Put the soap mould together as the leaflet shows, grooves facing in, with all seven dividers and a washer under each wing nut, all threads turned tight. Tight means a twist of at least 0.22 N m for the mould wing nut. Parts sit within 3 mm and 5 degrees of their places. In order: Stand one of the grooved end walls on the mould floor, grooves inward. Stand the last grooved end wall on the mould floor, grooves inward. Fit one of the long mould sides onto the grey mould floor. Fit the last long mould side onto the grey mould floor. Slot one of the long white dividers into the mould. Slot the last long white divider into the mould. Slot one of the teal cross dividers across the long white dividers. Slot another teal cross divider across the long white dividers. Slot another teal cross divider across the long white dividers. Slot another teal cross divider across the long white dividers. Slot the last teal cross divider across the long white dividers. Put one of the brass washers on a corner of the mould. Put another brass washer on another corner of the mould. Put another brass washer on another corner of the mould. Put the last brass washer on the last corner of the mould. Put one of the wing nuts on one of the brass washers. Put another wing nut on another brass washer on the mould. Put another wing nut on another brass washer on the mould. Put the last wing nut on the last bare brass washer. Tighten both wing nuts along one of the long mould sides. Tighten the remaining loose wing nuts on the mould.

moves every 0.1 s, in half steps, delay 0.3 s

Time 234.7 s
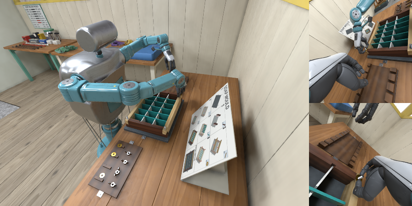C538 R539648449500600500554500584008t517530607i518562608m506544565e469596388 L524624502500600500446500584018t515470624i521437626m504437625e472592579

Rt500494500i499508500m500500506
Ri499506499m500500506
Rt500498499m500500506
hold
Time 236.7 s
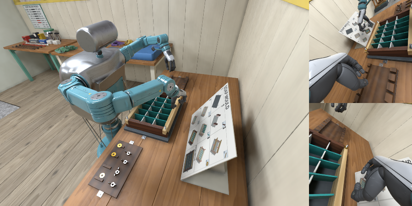C538 R524634400501600500583499556020t516523606i517571607m506544574e443581343 L524624502500600500446500584018t515470624i521437626m504437625e472592579

R403500419499526503500
R403500419499526503500
R403502419499526503500
R403502419501526502500
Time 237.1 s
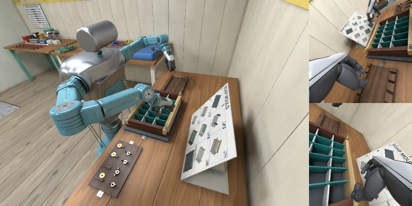C538 R504633384501600500592499540020t516523606i517571607m506544574e420580330 L524624502500600500446500584018t515470624i521437626m504437625e472593579

R403502419501526502500
R403500417499524503500
R403500417499524503500
R403500419499526503500
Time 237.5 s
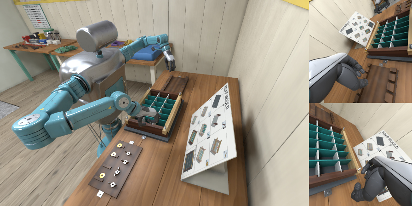C538 R484634367501600501598499522020t516523606i517571607m506544574e394586324 L524624502500600500446500584018t515470624i521437626m504437625e472593579

R403500417499526503500
R403500417499526503500e387550547
R403500417499526503500e402550552
R403502417499526503500e410548557
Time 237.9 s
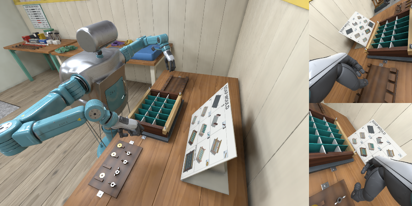C538 R464634351501600501600499503020t516523606i517571607m506544574e367595329 L524624502500600500446500584018t515470624i521437626m504437625e472593579

R408510419499524503500e426542558
R415524427499522503500e436534556
R437544445499516503500e452528548
R463566469499510503500
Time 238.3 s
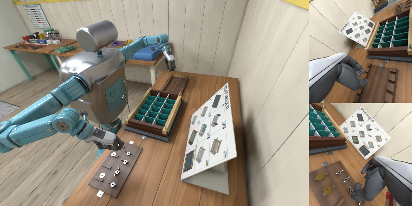C538 R441634332501600501598499483020t516523606i517571607m506544574e348605340 L524624502500600500446500584018t515470624i521437626m504437625e472593579

R486576486
R496582495
R499572498e495510508
R498558501
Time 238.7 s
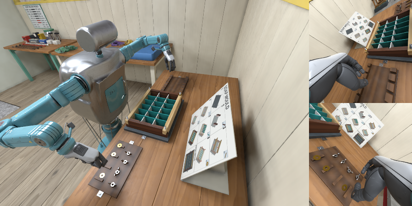C538 R432646324500600500597500475020t516523606i517571607m506544574e340609348 L524624502500600500446500584018t515470624i521437626m504437625e472592579

R501538502
R501518502
hold
hold
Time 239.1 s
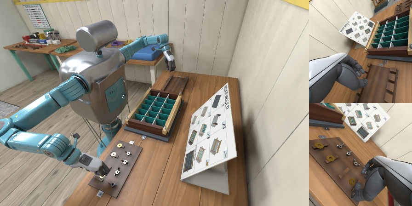C538 R432659324500600500597500475020t516523606i517571607m506544574e340610349 L524624502500600500446500584018t515470624i521437626m504437625e472592579

hold
hold
R502514499
R502526499499502498500
R502532499
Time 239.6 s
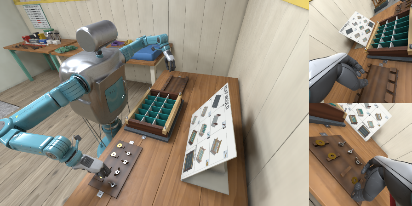C538 R432659324500600500597500475020t516523606i517571607m506544574e340610349 L524624502500600500446500584018t515470624i521437626m504437625e472592579

R500530500
R500520500
hold
hold
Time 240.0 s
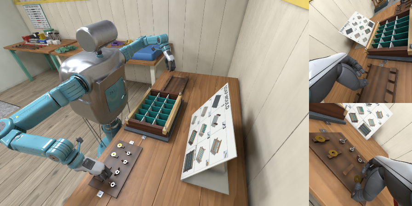C538 R433665324500600500597500474020t516523606i517571607m506544574e340610349 L524624502500600500446500584018t515470624i521437626m504437625e472592579

Rt501503500i500498501
Rt501505500i501496501
hold
Ri500496500
Ri500496500
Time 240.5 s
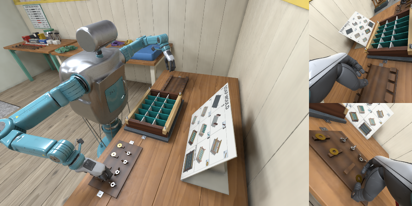C538 R433666324501600500597499474017t517525606i517569607m506544574e340610349 L524624502500600500446500584018t515470624i521437626m504437625e472592579

Rt500502500i500496500
Ri500496501
Rt500503501i500496501
Rt500503501i500496501
